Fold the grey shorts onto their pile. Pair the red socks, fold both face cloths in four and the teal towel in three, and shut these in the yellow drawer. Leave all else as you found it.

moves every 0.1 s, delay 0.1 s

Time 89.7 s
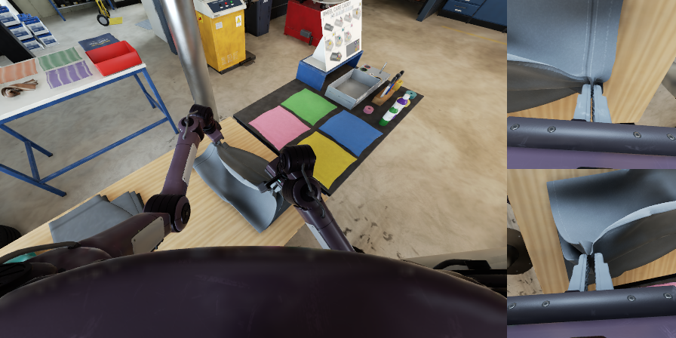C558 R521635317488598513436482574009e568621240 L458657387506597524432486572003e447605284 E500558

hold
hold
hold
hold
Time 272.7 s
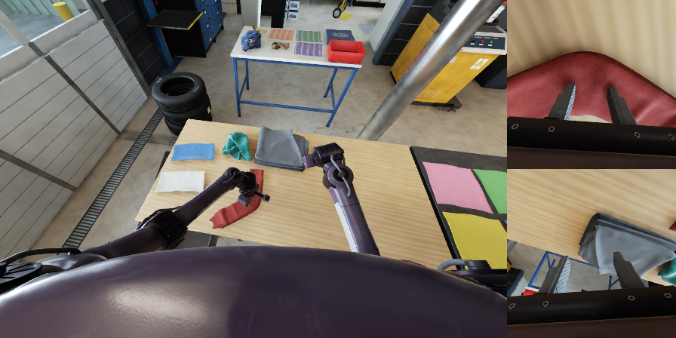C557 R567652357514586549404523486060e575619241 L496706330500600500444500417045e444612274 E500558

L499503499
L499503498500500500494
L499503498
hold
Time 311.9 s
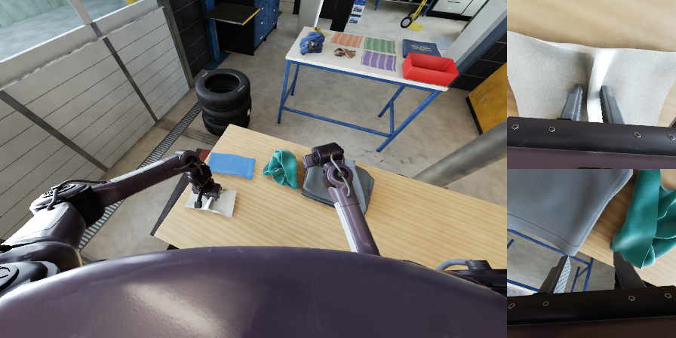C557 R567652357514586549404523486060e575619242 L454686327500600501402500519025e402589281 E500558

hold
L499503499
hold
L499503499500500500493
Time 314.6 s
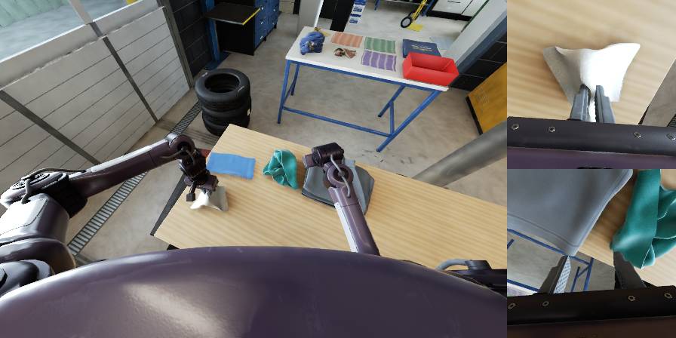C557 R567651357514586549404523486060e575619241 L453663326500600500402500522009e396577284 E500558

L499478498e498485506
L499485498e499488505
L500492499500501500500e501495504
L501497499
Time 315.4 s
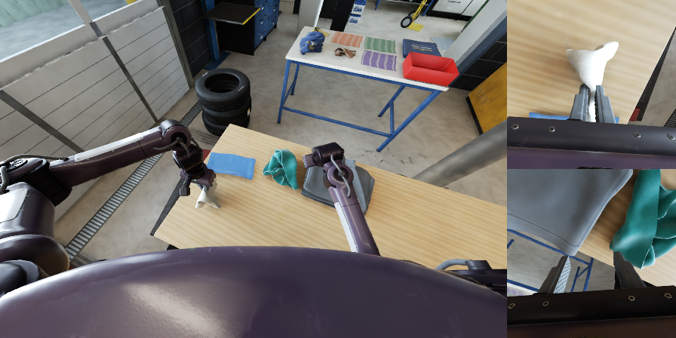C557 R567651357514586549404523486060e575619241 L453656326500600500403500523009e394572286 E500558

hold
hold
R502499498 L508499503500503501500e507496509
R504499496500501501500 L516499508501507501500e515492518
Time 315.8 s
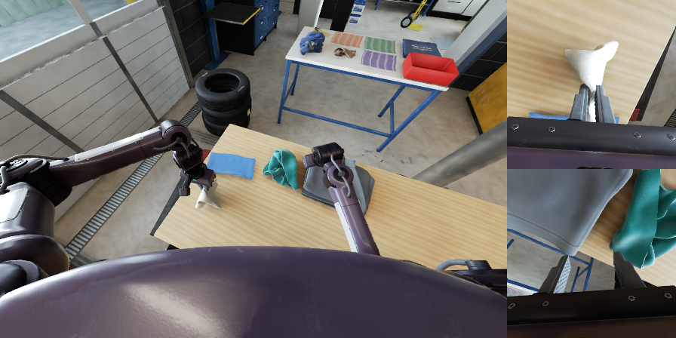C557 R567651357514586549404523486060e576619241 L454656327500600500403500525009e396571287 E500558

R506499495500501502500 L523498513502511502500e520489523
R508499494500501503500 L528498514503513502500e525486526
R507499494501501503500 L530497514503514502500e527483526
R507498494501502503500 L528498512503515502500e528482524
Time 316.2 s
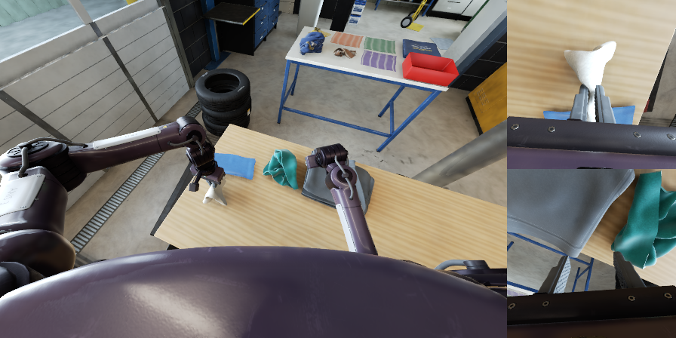C558 R570651355511586549403520488060e571620238 L466656333497600503409496542009e405565298 E500558

R506498494500502502500 L525498510503515502500e527484520
R505499494500502502500 L524498509503515502500e525487516
R505498495500501503500 L523498508502515502500e524492513
R505498495500501503500 L521498507502515502500e522496510
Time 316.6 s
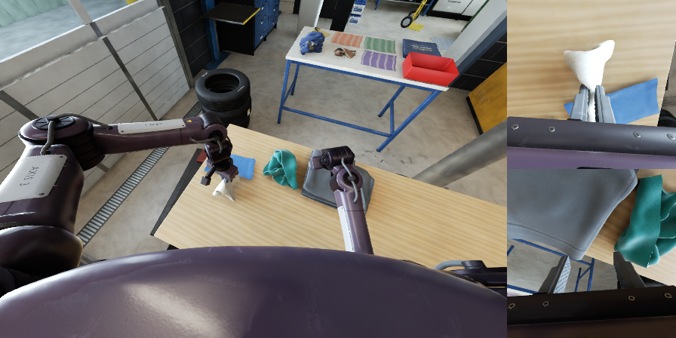C557 R572651353510586549402516490060e565621236 L475656337496600507420492560009e417560305 E500558

R505499495501502502500 L520499505503515502500e520498508
R505499495501502502500 L519499504503515502500
R504498496500502503500 L518498502503515502500
R503498496500501503500 L516498502503514501500
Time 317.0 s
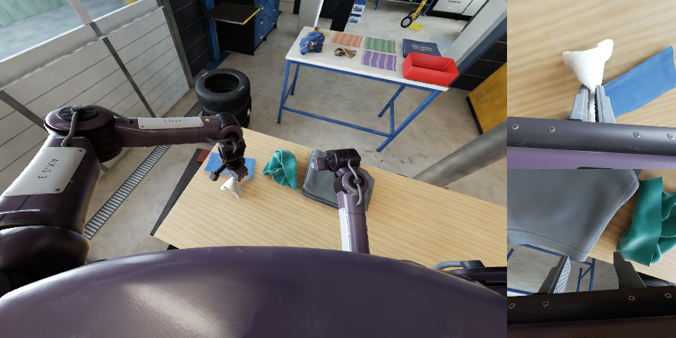C558 R574650351507587550401512493060e560622235 L484655339495599512436488576009e425559308 E500558

R502499496500501502500 L515499501503514501500
R502499497500502502500 L514499500503515502500
R503499497500502502500 L513499499503515502500
R503499497501501503500 L512499499503515502500
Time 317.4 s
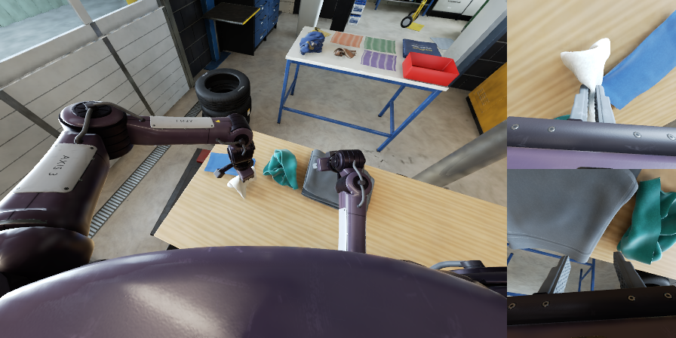C558 R576650350505587549400508495060e556622236 L492655340496598518457482589009e429558310 E500558

R502499497501501503500 L511499498502515502500
R500498497500502502500 L510499498502515502500
R501498498500502502500 L509499498503514502500e508495502
R501499498500502503500 L508499497503514502500
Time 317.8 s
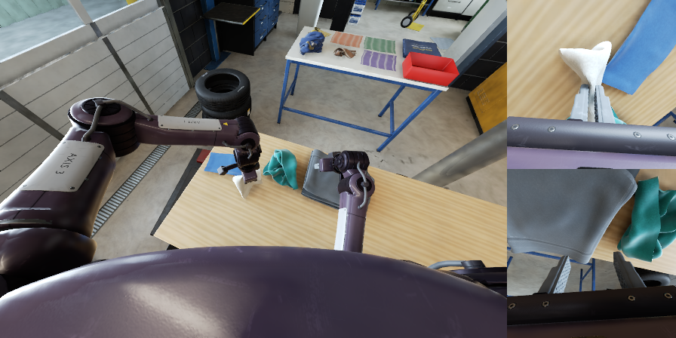C558 R577650349503587550400505497060e551621236 L496655340497598521476478595008e433556311 E500558

R500499498500501503500 L507499497503515502500
R499499499501501502500 L507500497503515502500e502503500
R499499499501501501500 L505505495506510501500e501507499
R500499498500501501500 L502511493509505501500e502506500
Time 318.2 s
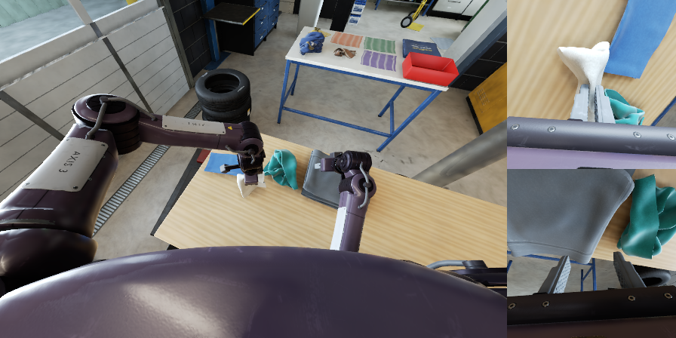C558 R577650349500586550400501499060e547621237 L499656339499596527497473596008e434557311 E500558

R500499499 L500514489511503500500
L500514486512501500500
L499511482512500500500
L499508478511500500500
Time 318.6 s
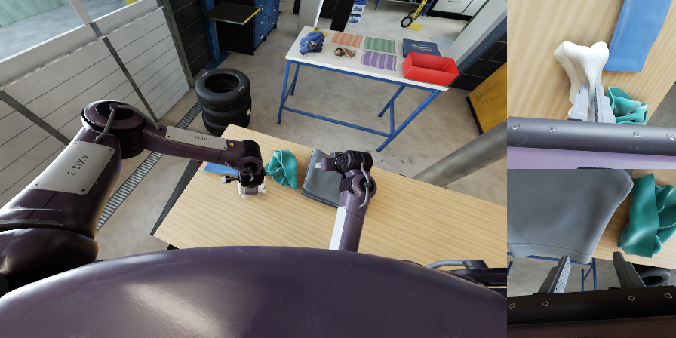C558 R577650349500586550400500500060e547621238 L500662334500591542501458591008e436561310 E500558

L499506476511500500500
L500506476512500500500
L499507478511500500500
L500509479509500500500
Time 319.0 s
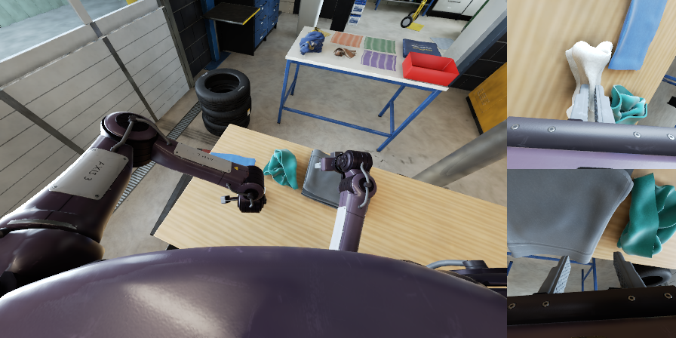C557 R577650349500586550400500500060e547621238 L500665324500582557501443582008e440568309 E500558

L499511481509500500500e514521493
L500512481509500500500e513523491
L500512480509500500500e506530486
L499513480509500500500e500533483
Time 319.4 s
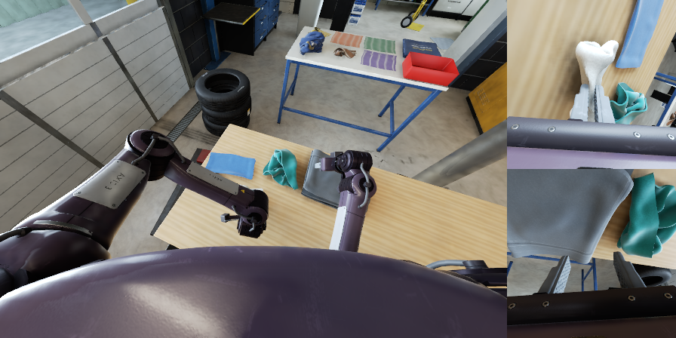C557 R577650349500586550400500500060e547621238 L500671315500573568501432573008e444580304 E500558

L499513480508500500500e498531483
L499512480508500500500e501526483
R499499499 L499511479507500500500e505521485
L499511479507500500500
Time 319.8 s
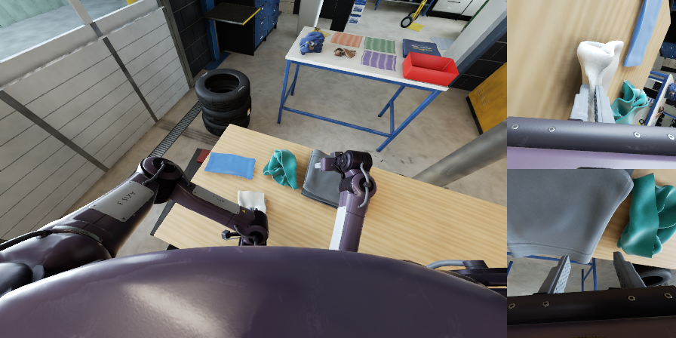C557 R577650349500586550400500500060e547621238 L500677306500565576501424565008e444593296 E500558

L500512479507500500500
L500511480506500499500
L500508484504500499500
L499506488503500500500
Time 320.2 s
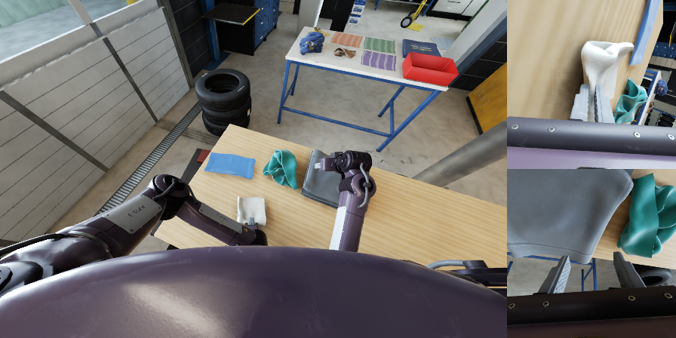C557 R577650349500586550400500500060e547621238 L500682299500559581500419559008e447600291 E500558

L499503493
L499501497501500500500
hold
hold
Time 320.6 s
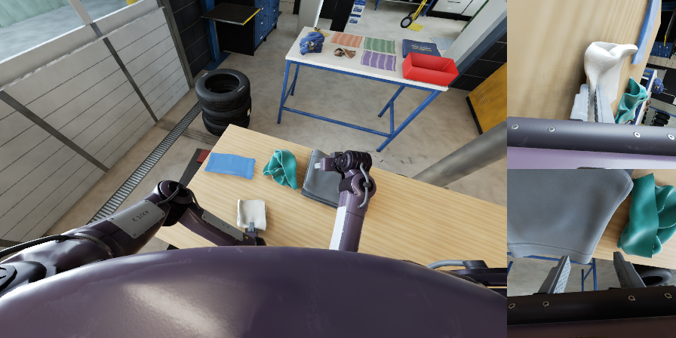C557 R577650349500586550400500500060e547621238 L500683297500557582501418557008e448601289 E500558

hold
hold
hold
R498498499 L498499500
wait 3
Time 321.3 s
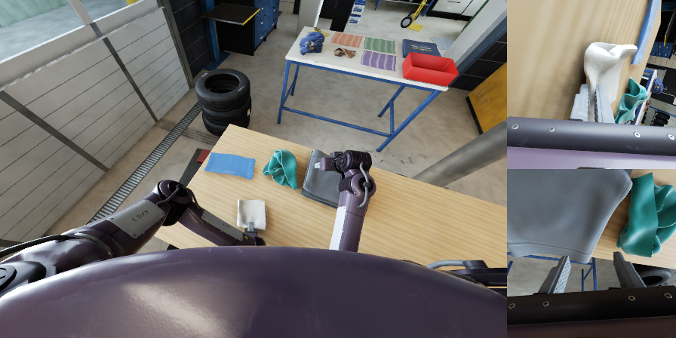C557 R577650349500586550400500500060e547621238 L499683297500557582500418557008e448601290 E500558

L500497501500500500508
L500495502500500500524
L499494503
L499494503
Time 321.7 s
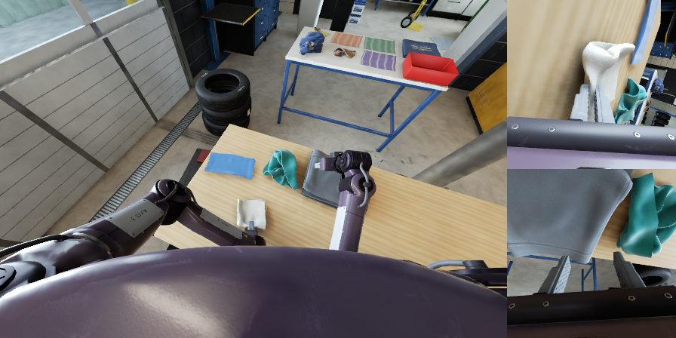C557 R577650349500586550400500500060e547621238 L499681298500558582501418558010e446600290 E500558

L500496501501500499500
hold
hold
hold
hold
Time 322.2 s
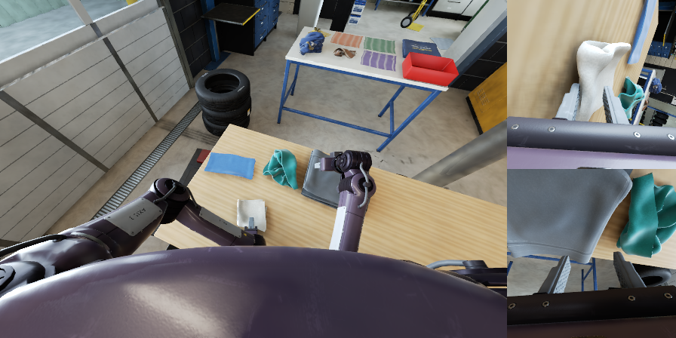C557 R577650349500586550400500500060e547621238 L499680299500557582500418557032e446600291 E500558

L499499490
L499497481500500500506
L499494475
R499499498 L499491474499500501511
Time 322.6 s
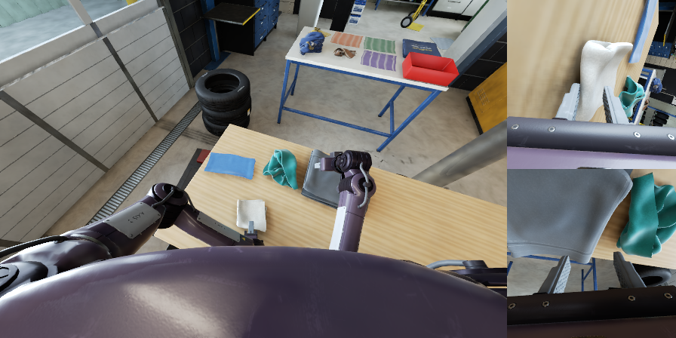C557 R577650349500586550400500500060e547621238 L499679292500557582500418557032e443603286 E500558

L499488481494500500500
L499484490490500500506
L500477495487500500500e468503490
L500472496487500500500e465506481
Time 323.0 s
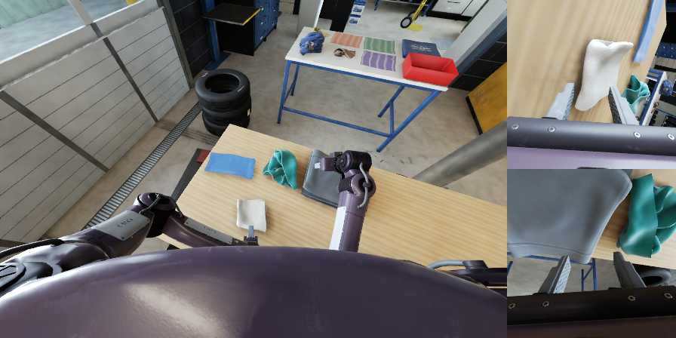C557 R576650349500587550400500500060e547621238 L499670286500570571500429570048e432606282 E500558

L499473497490500500500e470506479
L499478497493501500500e479506480
L500488499496501500500
L500496500499500500503
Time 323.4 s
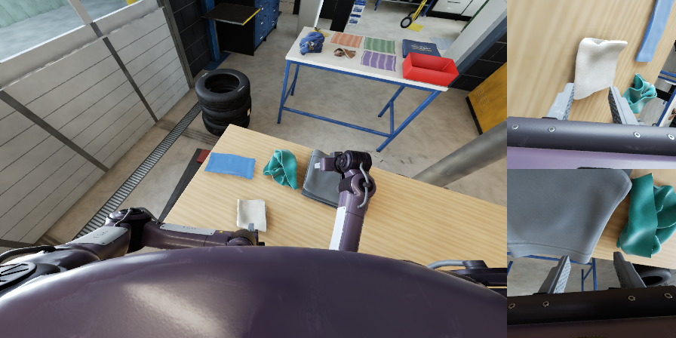C557 R577650349500586550400500500060e547621239 L499663286500577564501436577048e423609273 E500558

hold
hold
R500499499
hold
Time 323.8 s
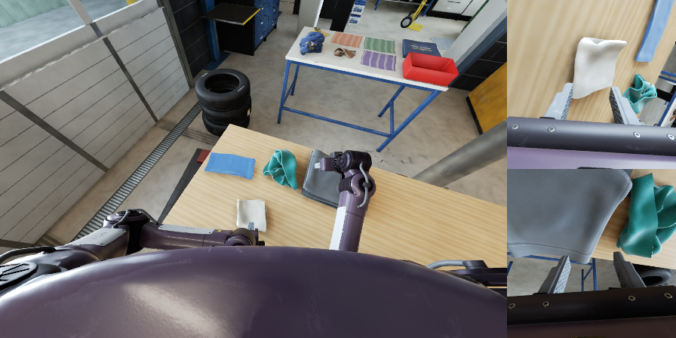C557 R577650349500586550400500500060e547621238 L499663286500577564501436577051e423609273 E500558

hold
hold
L495499508498498498500
L490499519495495497500
L485499530492492496500
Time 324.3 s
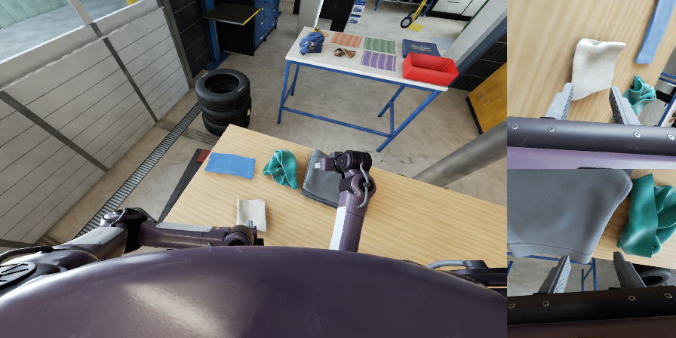C557 R577650350500586550400500500060e547621239 L497662292499580560495440580051e420607274 E500558

L481500536489490495503
L481499538489490495500
L483498538489490494500
L484498537489490494500
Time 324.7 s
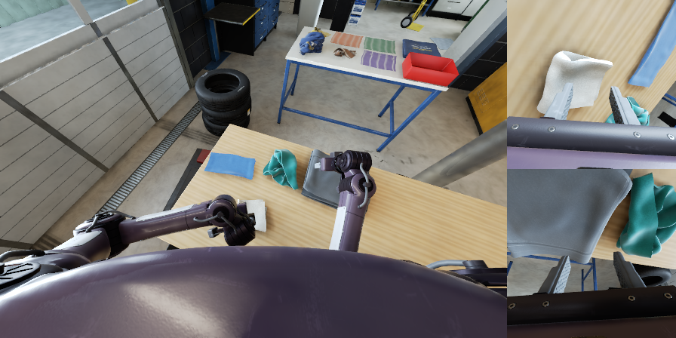C557 R577650349500586550400500500060e547621238 L490662307498589546479454586054e412607266 E500558

L484499536490489495500e526524471
L487498532491490495500e540524476
L489497529492491496500e552524471
L489499527492491496500e564520471
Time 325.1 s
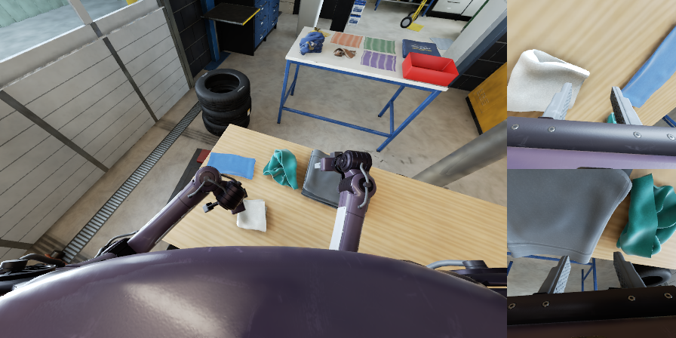C557 R577650349500586550400500500060e547621238 L483662323500595530462472588054e428618252 E500558

L488500528490490496503e569511485
L489499524491491496500e555502498
L495498512e521499500
Le496501496
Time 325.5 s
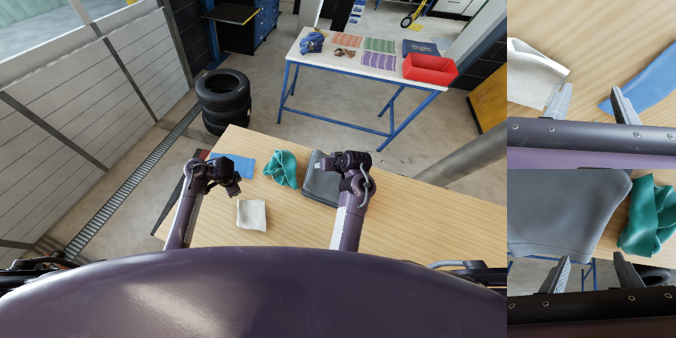C557 R577650349500587550400500500060e547621238 L479663331502598519453484587054e450621247 E500558

L499497501501499501500e490501494
Le490501493
Le490501493
hold
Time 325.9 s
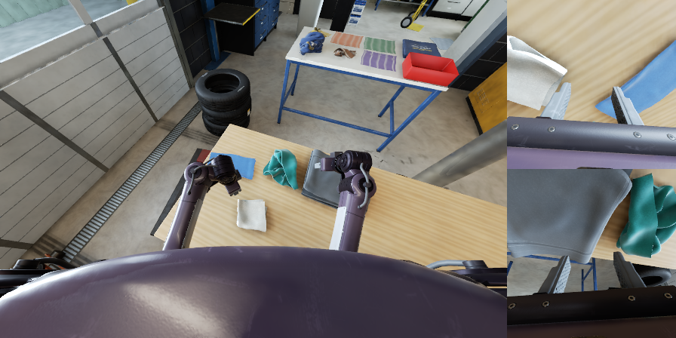C557 R577650349500586550400500500060e547621238 L480663331501598520452483586057e447621244 E500558

Le492500495
L499499503500499499500
L495499513495495497500
L493499521492492496500e526497520
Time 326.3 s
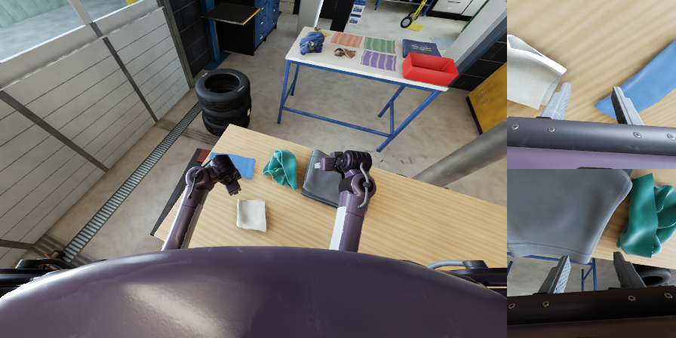C557 R577650350500586550400500500060e547621239 L478662334503599517449487585057e450621245 E500558

L497500514494495497500e514497513
Le501499503
L499499499
L496499507498496499500
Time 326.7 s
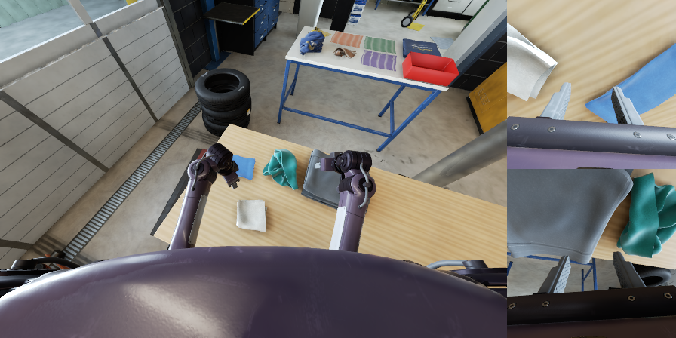C557 R577650349500586550400500500060e547621238 L477663338505599511444494583057e453621247 E500558

L493499520494491498500
L493500527494487498500
L500500500500500500500
hold
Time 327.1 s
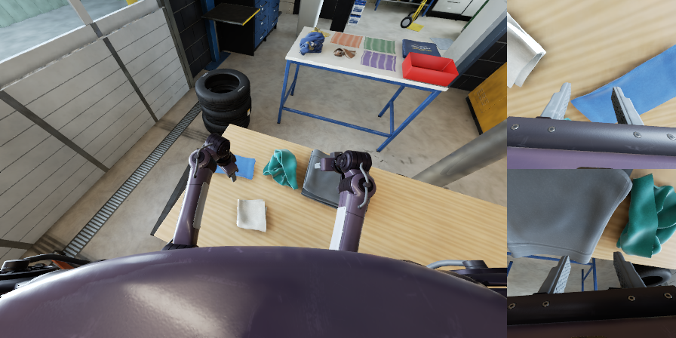C558 R577650349500587550400500500060e547621237 L476663342506600506439499579057e455619253 E500558

hold
hold
hold
hold
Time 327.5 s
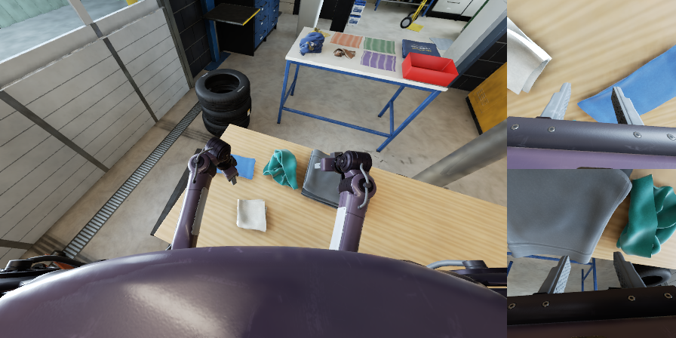C557 R577650349500586550400500500060e547621239 L476663343506600507439498579057e455620253 E500558

L500500501500499500500
L500501504499497500500
L500503511498492500500
L499505520498486499500
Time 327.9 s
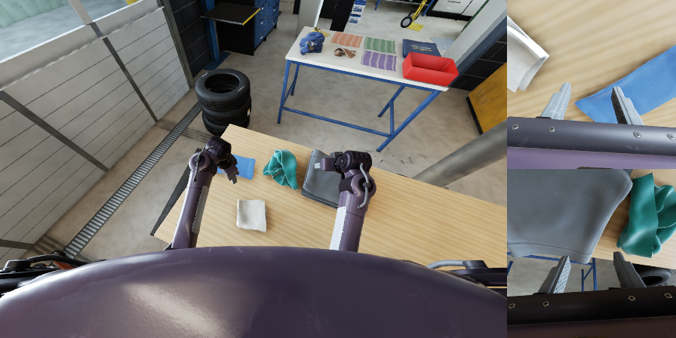C557 R577650349500586550400500500060e547621238 L476664345505600506434499575057e455619256 E500558

L498506527497482499500
L496505531497479500500
L494504532497477501500
L491502531498476502500
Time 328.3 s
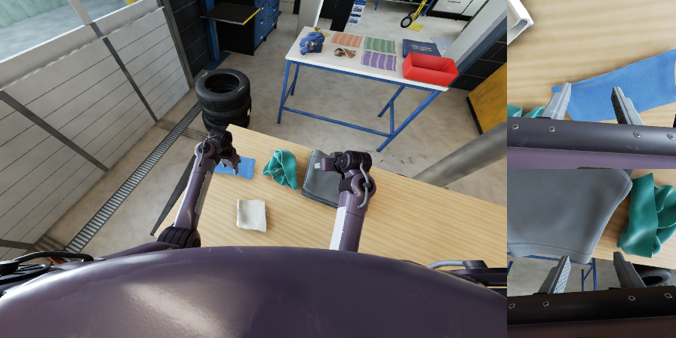C558 R577650349500586550400500500060e547621238 L475667358504600502414503551057e454614269 E500558

L489500528498477502500
L489499523498480502500
L492498517499485502500
L494497510500491501500
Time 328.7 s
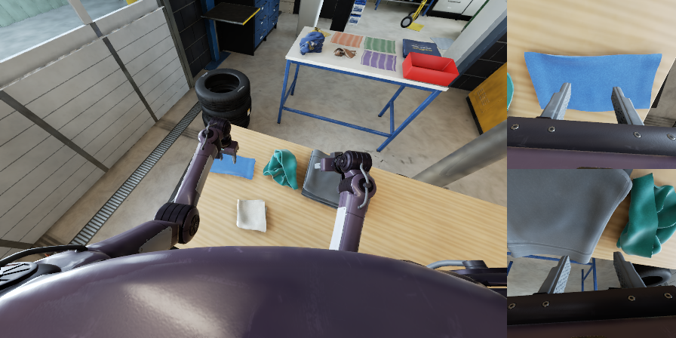C558 R577650349500586550400500500060e547621238 L471667369501600499403501523057e453607281 E500558

L497498503501496501500
hold
hold
hold
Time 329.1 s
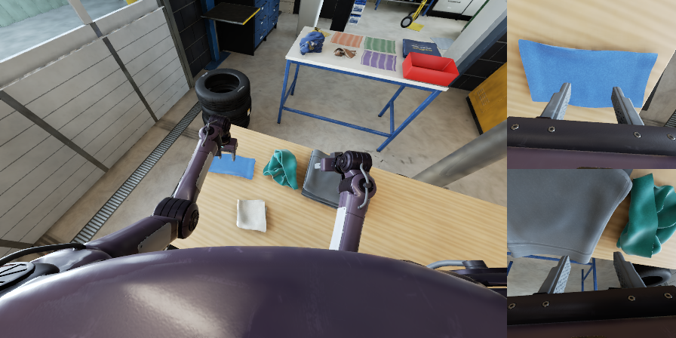C557 R577650349500586550400500500060e547621238 L470667371500600500402500519057e453607281 E500558

L500505500
L501512501
L502518502500499499500e498492511
L503523504
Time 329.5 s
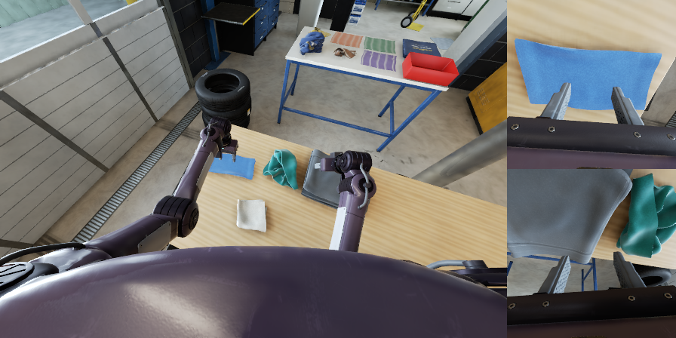C557 R577650349500586550400500500060e547621238 L471672372500600500402500519057e452605283 E500558

L502525504500499500500
L502525503500499500500
L502519502
L501513501
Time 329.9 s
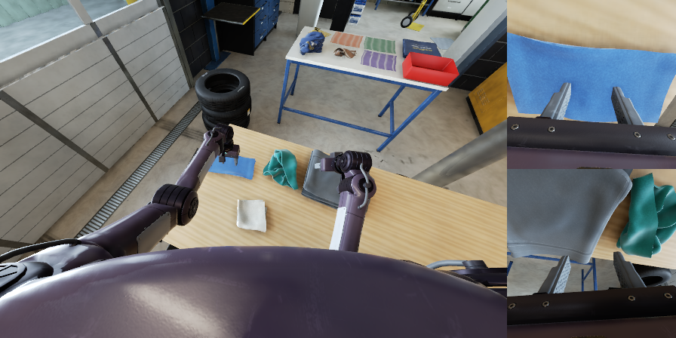C558 R577650349500586550400500500060e547621237 L472683374500600499402500518057e453600289 E500558

L500506500
hold
hold
L500499497500499500500
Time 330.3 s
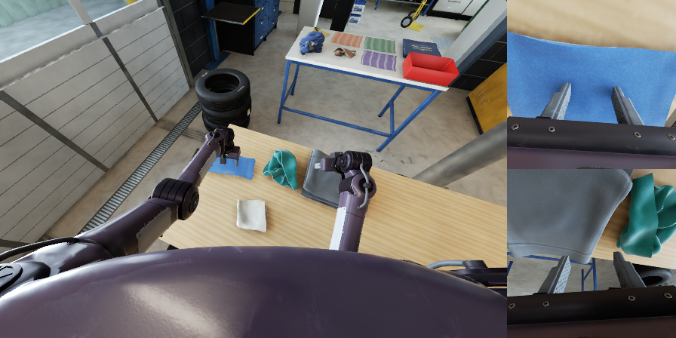C558 R577650349500586550400500500060e547621238 L472685374500600500402500518057e453599291 E500558

hold
hold
L499500498
L499501498
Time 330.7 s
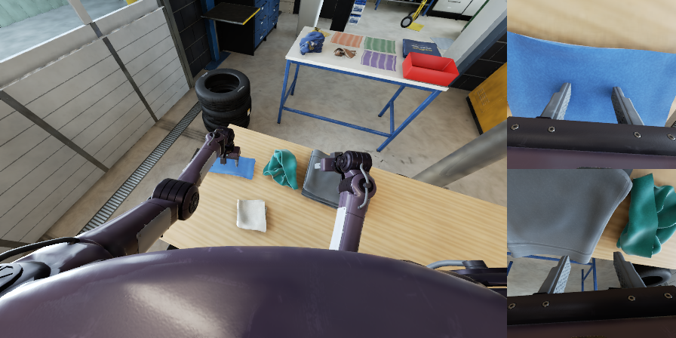C558 R577650349500586550400500500060e547621238 L472685374500600500401500517057e453599291 E500558

L499502499
L499502498
L499501498
L499502498500500500496
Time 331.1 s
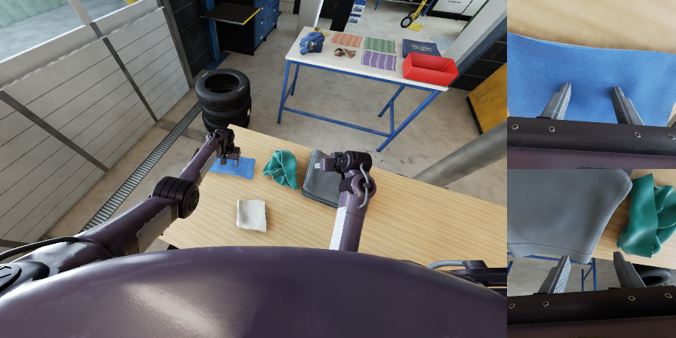C557 R577650349500586550400500500060e547621238 L472686374500600500401500517057e454598292 E500558

L499502498
L499502498
hold
hold
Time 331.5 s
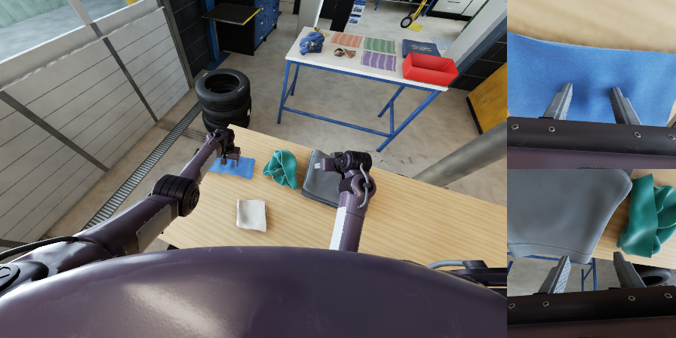C557 R577650349500586550400500500060e547621238 L472686375500600500401500517053e454597293 E500558

L499503497
hold
L499502497
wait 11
L499503497
hold
hold
hold
L499502497
hold
hold
hold
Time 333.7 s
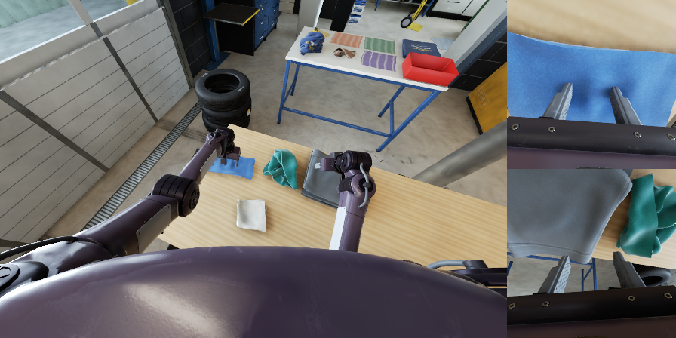C557 R577650349500586550400500500060e547621238 L472686375500600500401500517053e454597293 E500558

hold
hold
L499503497
hold
hold
hold
L499502497
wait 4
L499503497
hold
hold
hold
L499502497
hold
hold
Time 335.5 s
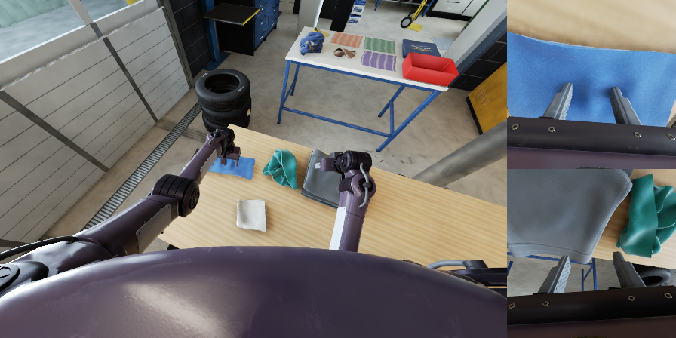C557 R577650349500586550400500500060e547621238 L472686375500600500401500517053e454597293 E500558

hold
L499503497
hold
hold
hold
L499502497500500500494
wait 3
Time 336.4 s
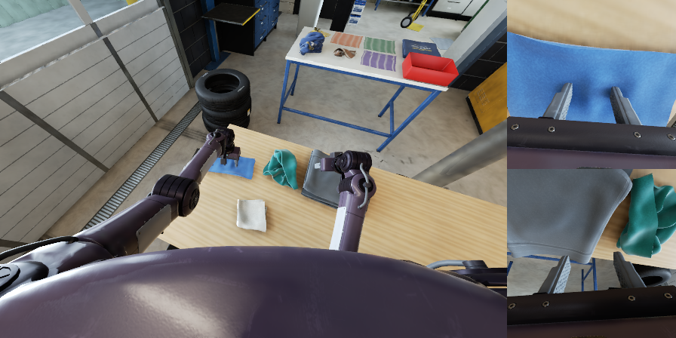C557 R577650349500586550400500500060e547621238 L472686375500600500401500517047e454597293 E500558

L499503497
hold
L499502497500500500494
hold
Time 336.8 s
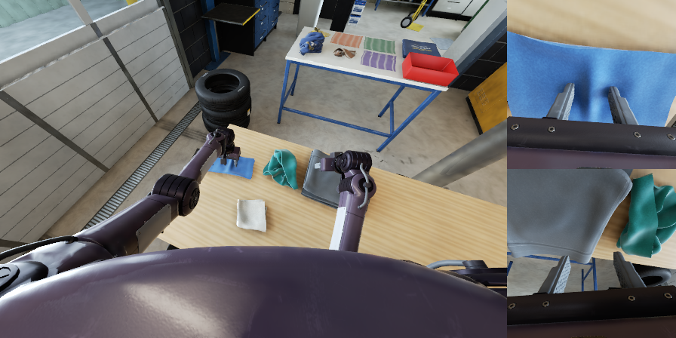C557 R577650349500586550400500500060e547621238 L472686375500600500401500517042e454597293 E500558

L499503497
hold
L499503497500500500494
hold
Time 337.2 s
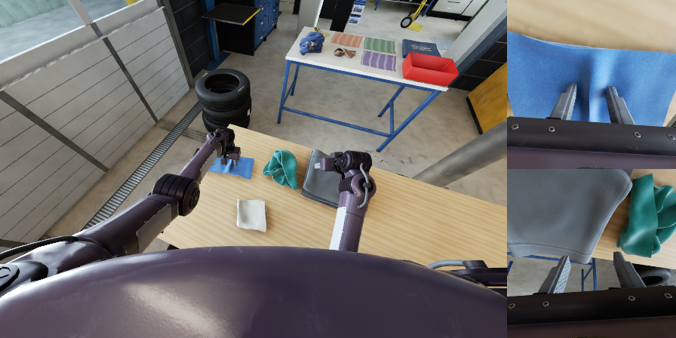C557 R577650349500586550400500500060e547621238 L472686375500600500401500517036e454596293 E500558

hold
hold
L499502496500500499494
hold
L498503496
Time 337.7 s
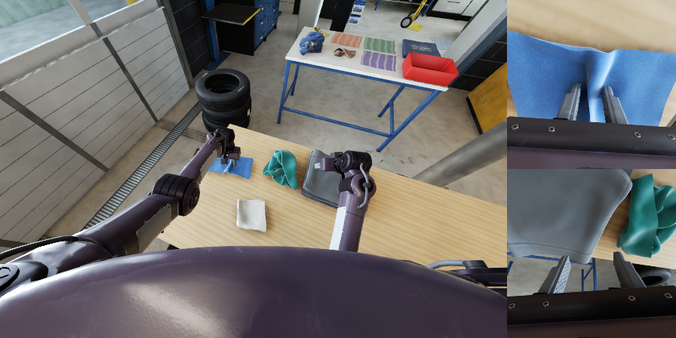C557 R577650349500586550400500500060e547621238 L472686375501600500402501517030e454597292 E500558

hold
L498503496500500500494
hold
hold
